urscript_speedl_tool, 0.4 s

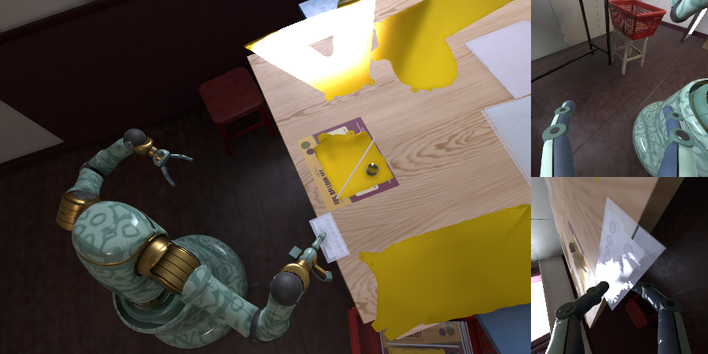R 35 761 136, 47 58 67, -33 82 -47, 19, tips 0 -16 96, 0 14 96. L -393 871 389, 72 54 -44, -53 1 -85, 83, tips 0 50 96, 0 -49 97. Camera 1521, -12 92 37, 99 13 0

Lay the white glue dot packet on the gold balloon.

speedl(in_tool([-0.001, 0.000, 0.000, 0.01, -0.01, 0.02]), a=5) # right
rq_move(218) # right
set_thumb([0.000, 0.011, 0.001]) # right
set_index([0.000, -0.007, 0.002]) # right
speedl(in_tool([0.000, 0.000, 0.000, 0.00, 0.00, 0.00]), a=5) # left
rq_move(0) # left
set_thumb([0.000, 0.000, 0.000]) # left
set_index([0.000, 0.000, 0.000]) # left
